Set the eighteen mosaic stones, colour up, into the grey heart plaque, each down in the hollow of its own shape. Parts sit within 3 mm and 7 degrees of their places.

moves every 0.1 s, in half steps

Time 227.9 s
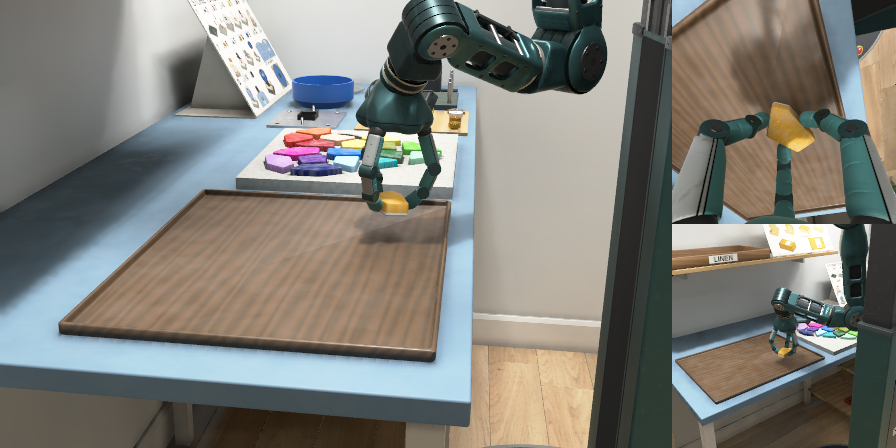C518 R516580525490599497538501408041t500472652i526515652m475514652e581539548

R436460552486560533500i493497498m506498498
R433470570485576537500i493497498m506498498
R435476576482582538500i493497498m506498498
R439482578478584537500i493497498m506498498
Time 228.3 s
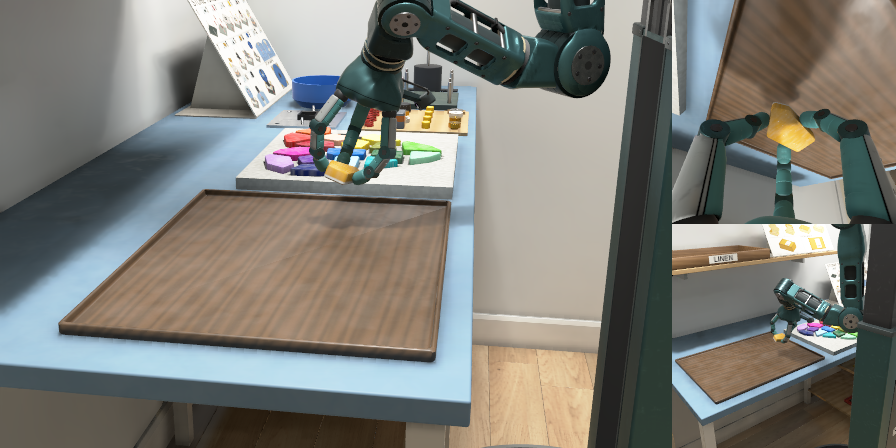C518 R501573540462592497484491402041t500472652i526515652m475514652e580539543

R444484573472584537500i493497498m506499498
R446486567469582539500i493497498m506499498
R449488558466578538500i493497498m506499498
R453488551460576536500i493497498m506499498
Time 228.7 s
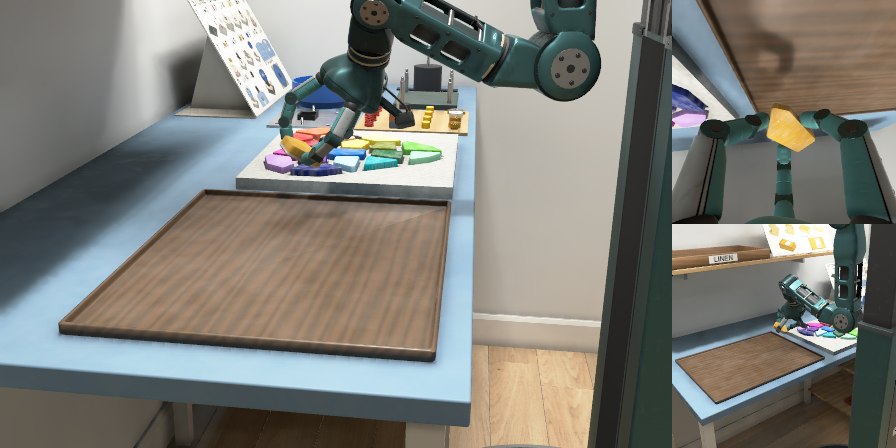C518 R489570554438579506439458433041t500472652i526515652m476514652e576539540

R458490542454578534500i493497498m506499499
R462492535450578533500i493497498m506499499
R466494529445580529500i493497498m506499499
R472496525442580526500i493497498m506499498
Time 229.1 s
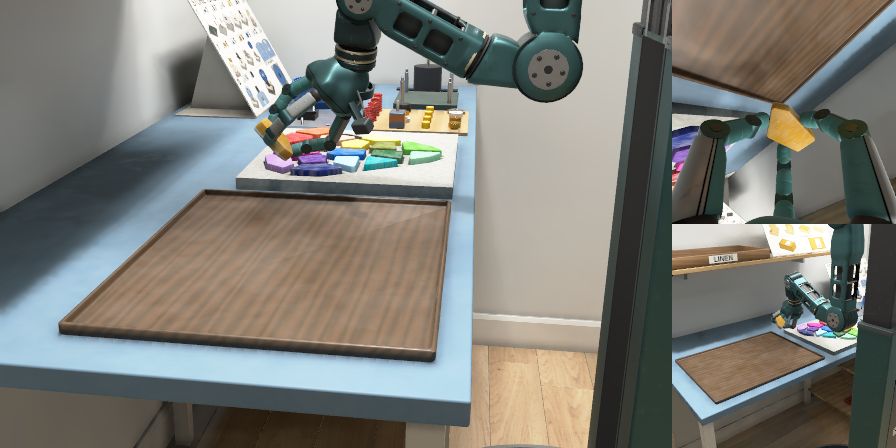C518 R480568562428567518431428497041t500472652i526515652m475514652e571540540

R479498521437580521500i493497498m506499498
R486500519435580516500i493497498m506499498
R495502517433580507500i493497498m506499498
R501504517431578500500i493497498m506499498
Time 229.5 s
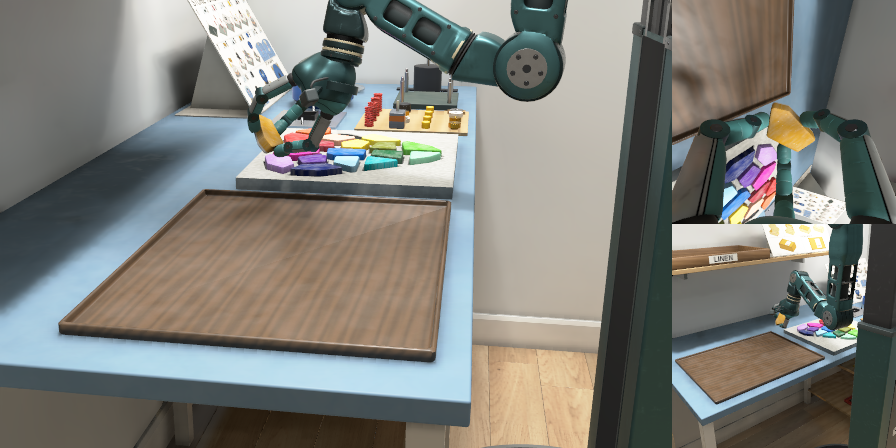C518 R478569566436572526458438566041t500472652i526515652m476514652e566540541

R509506519433576492500i493497498m506499498
R513508525437574487500i493497498m506500498
R519512535441572482500i493497498m506500498
R525514547444572479500i493497498m506500498
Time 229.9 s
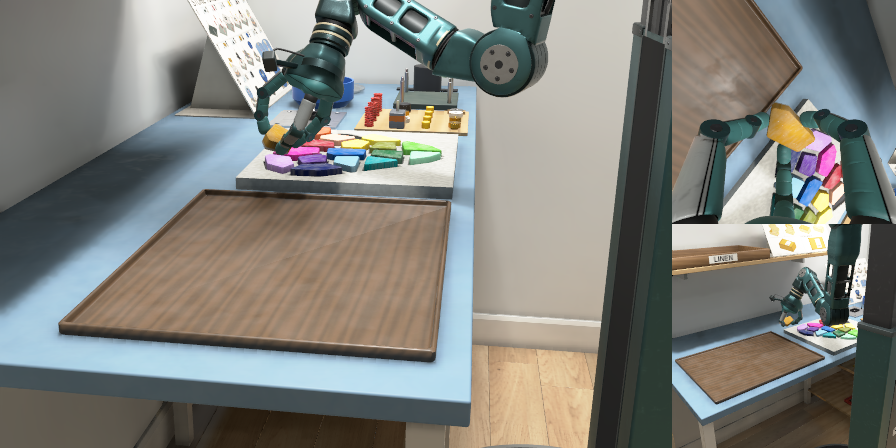C518 R482572572458589519501480598041t500472652i526515652m475514652e560539545

R532514566449572474500i493497498m507500499
R538516582455574470500i493497498m506500499
R548518598459576464500i492497498m506500499
R555516609463578464500i492497498m507499498
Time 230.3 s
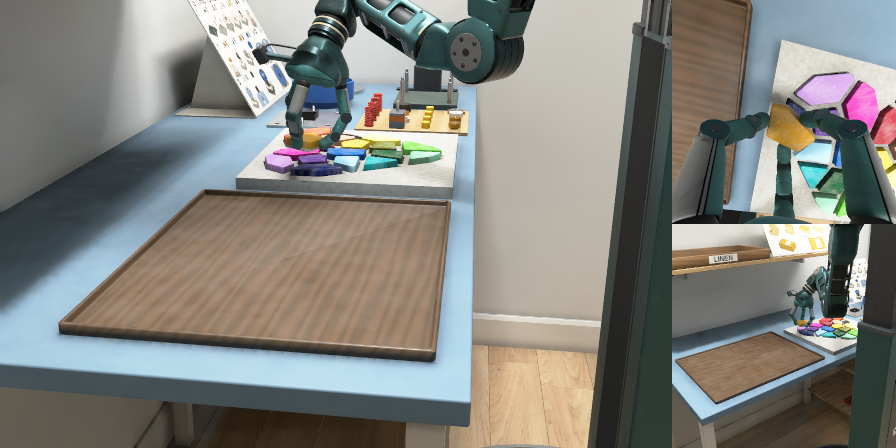C518 R492576591487599501553506584041t500472652i526515652m475514652e554536556

R554510617468578467500i493497498m507499498
R546504623477580474500i493498498m507499498
R528502636486584485500i493498498m507499498
R514502646495588496500i493498498m507499498
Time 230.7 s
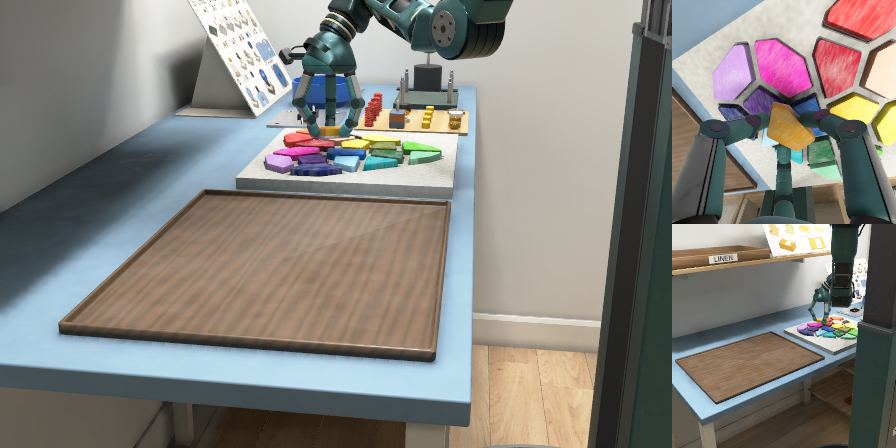C518 R500577618498599487593506536041t500472652i526515652m475514652e550531573

R515504649500588500500i493498498m506499498
R524504647502584501500i493498498m506499498
R534502638502578501500i493498498m506499498
R539502625502568501500i493498498m506499498
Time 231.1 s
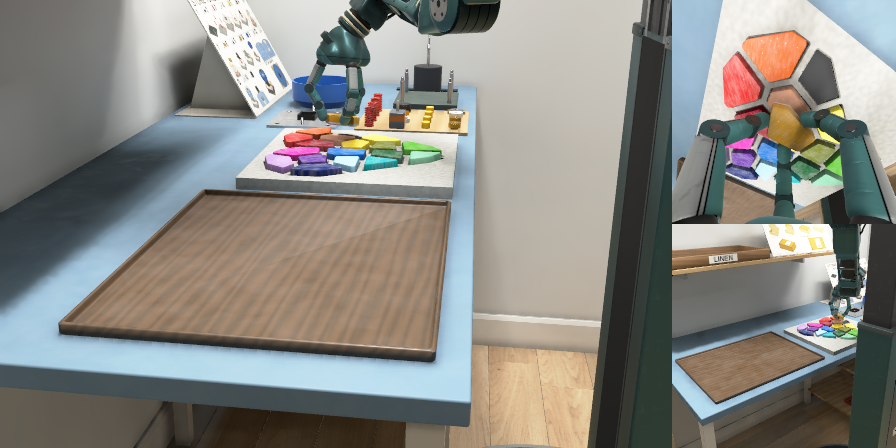C518 R506578649491599488597506476041t500472652i526515652m476514652e551523587

R535502592504550501500i493498498m506499498
R524500558504532499500i493498498m506499499
R511500526504516499500i493498498m506499499
R502498509i493498498m506499499
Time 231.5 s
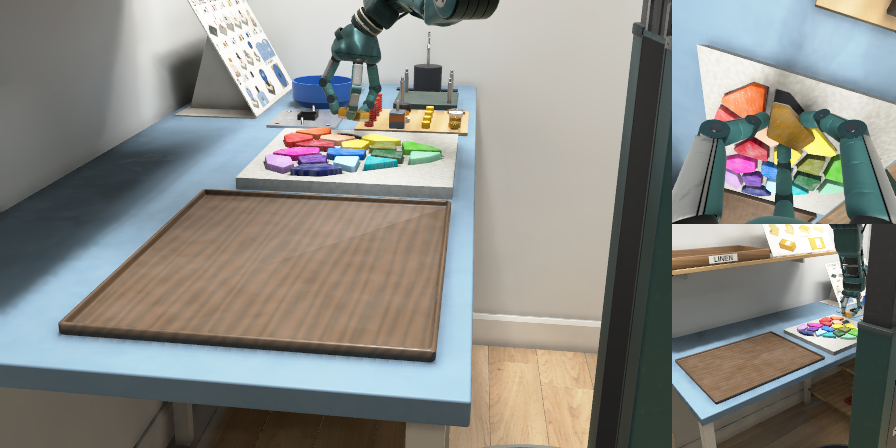C518 R511578660488599492590507456041t500472652i526515652m475514653e553518594

Ri493498498m507499498
Ri493498498m507499498
Ri493498498m507499498
Ri493498498m506499498
Ri493498498m506499498
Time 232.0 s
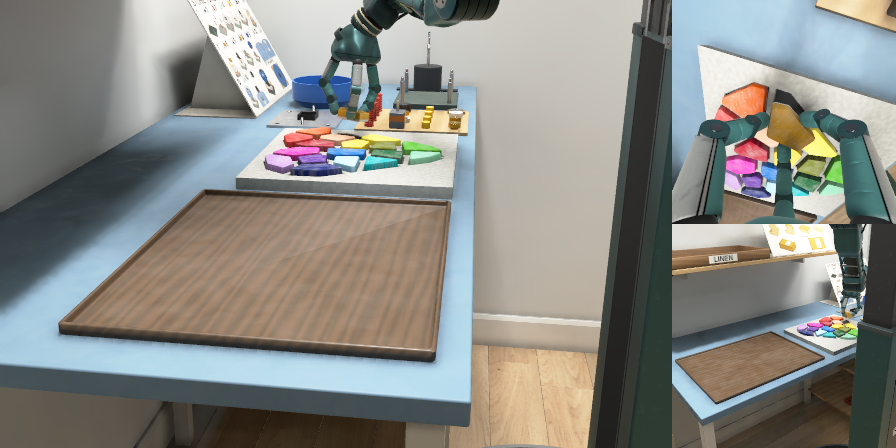C518 R511578660488599492590507457041t500472652i526515652m476514653e553519593

Ri493498498m506499498
R500502500i493498498m506499498
R498512499i493498498m506499498
R498520501501502498500i493498498m506499498
R498526501i493499498m506499498
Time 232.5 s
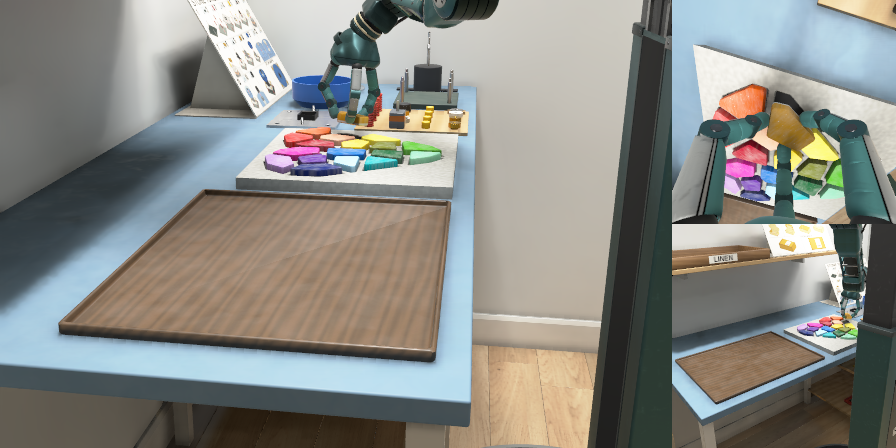C518 R510581660489599492590507456041t500472652i526515652m476514652e553518594

R500526500i493499498m506499498
R501522498i492499498m506499498
R500516500i492498498m506499498
R500512500i492498498m506499498
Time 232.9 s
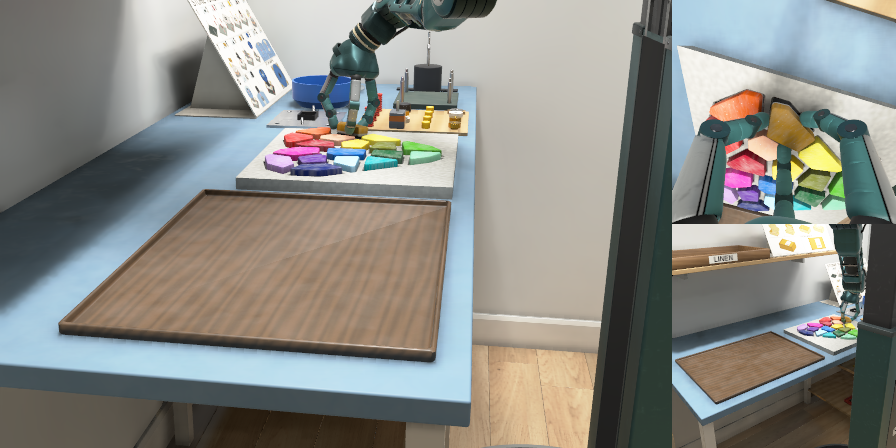C518 R510586660489599492590507456041t500472652i526515652m476514652e552518594

R500508500i492498498m506499498
Ri492498498m506499498
Ri493499498m506499498
Ri493499498m506499498
Ri493499498m506499498
Rt500503499i494499499m505499499
Rt500501500i498500500m502500500
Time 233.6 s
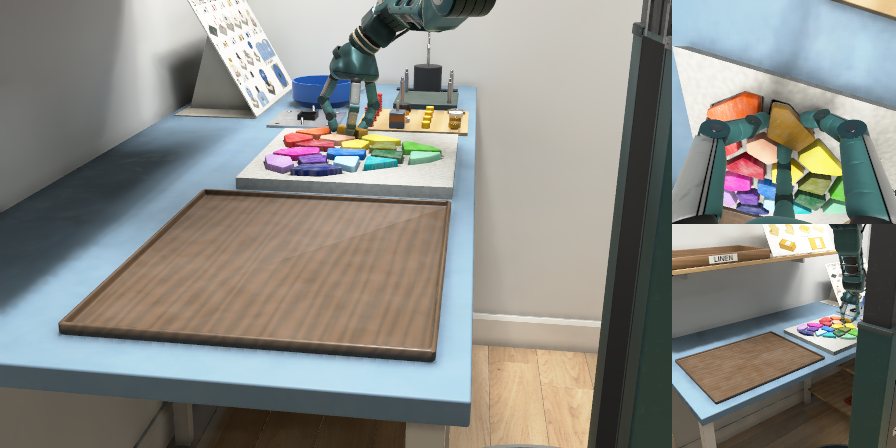C518 R510587660489599493589507456041t500472652i526515652m476514652e552517595

R500500500498498499500t500499500i501500500m499500500
Rt500499500i501501500m499501500
Rt500498500i502501500m498501500
R500498500t500497500i503502500m498501500
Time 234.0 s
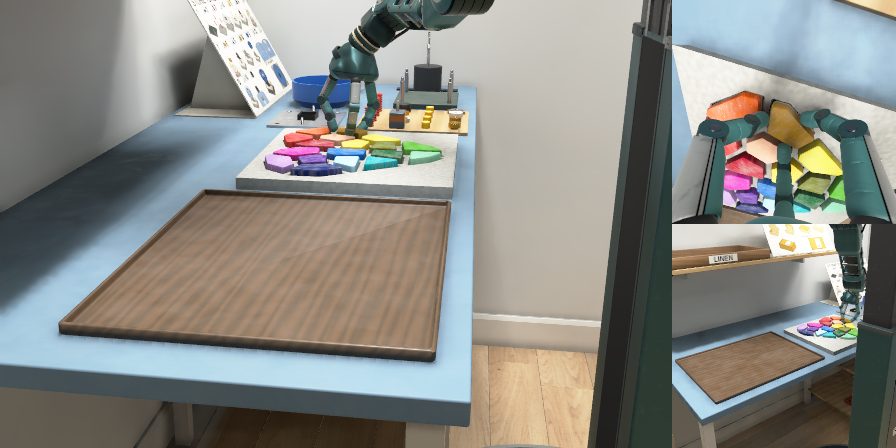C518 R510587660489599492590506457043t500471652i527515652m474515653e552517595

R500494500t500494500i506504500m495503500
R500486500t500489500i510506500m491505500
R502478501t500485500i513507500m487508500
R508466507502506501500t500481500i515509500m484509500
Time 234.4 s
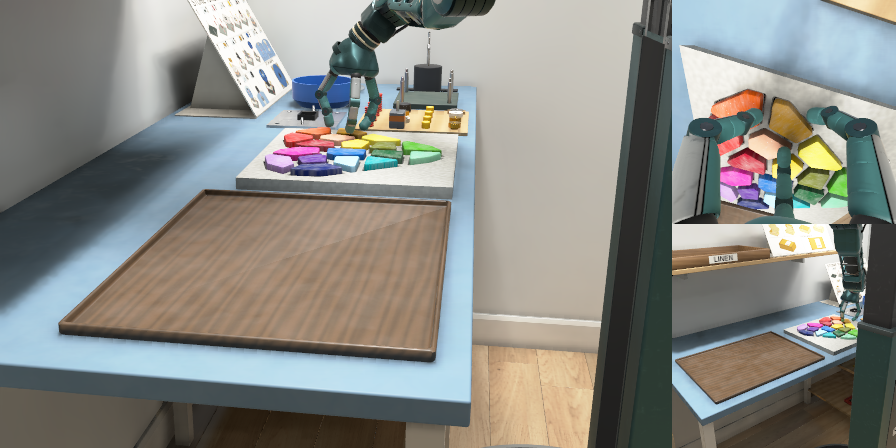C518 R510584660489599492590506457064t500460653i536521653m466520653e552517595

R518454516503516497500t500481500i516509500m483510500
R537440530502530492500t500482500i516509500m484509500
R554430542503544490500i510506500
R568430544503550489500
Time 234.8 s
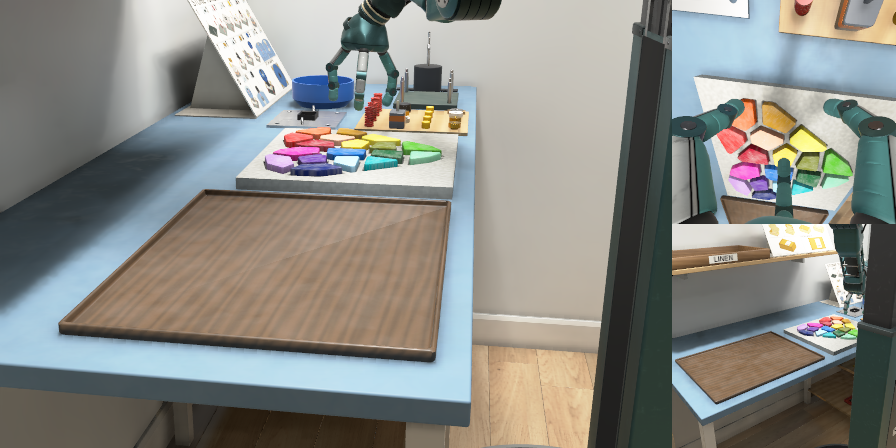C518 R518572666492600496579504439106t500438653i553531653m448530653e554518594

R573440541504552487500
R558458528503540489500
R539474516502526492500
R519488506499512496500
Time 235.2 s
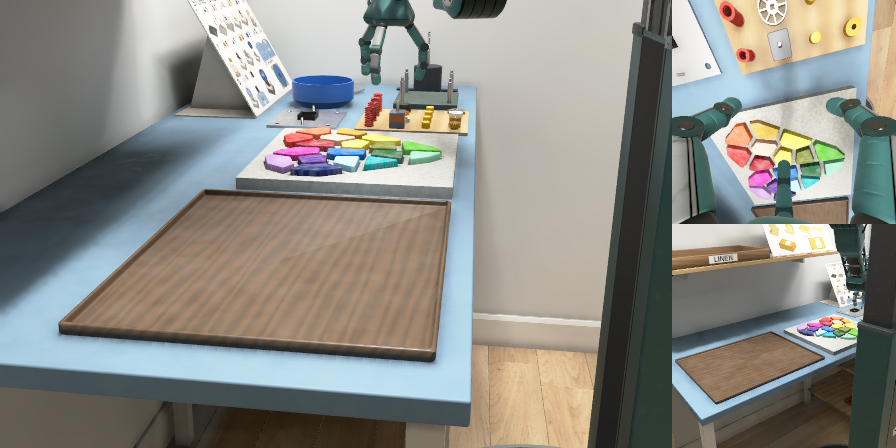C518 R531562673499600500557501418110t500437653i555532653m446531653e557518595

R505496504
hold
R500502500500500500500
hold
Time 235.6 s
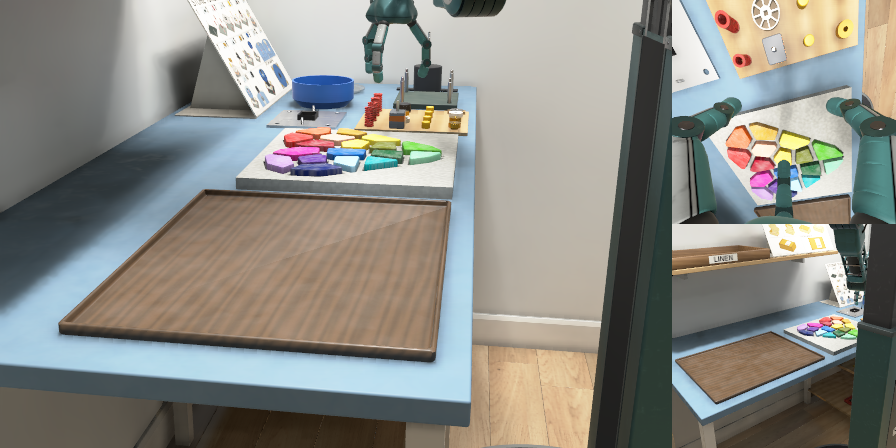C518 R532561673499600499556500417110t500437653i555532653m446531653e557517596

hold
hold
hold
hold
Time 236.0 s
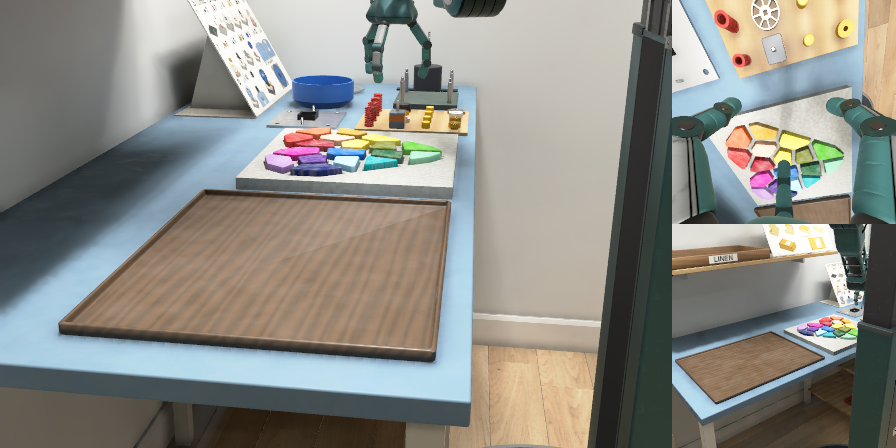C518 R532562673499600499556500417110t500437653i555532653m446531653e557517596

hold
hold
hold
hold
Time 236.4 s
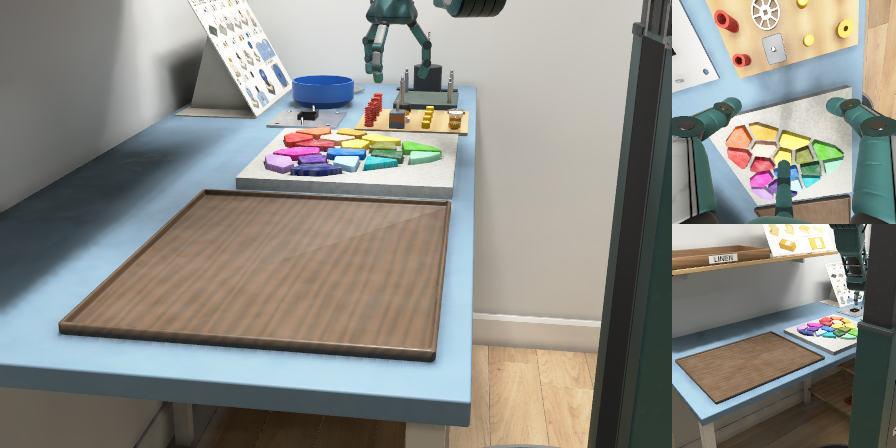C518 R532562673499600499556500417110t500437653i555532653m446531653e557517596

done
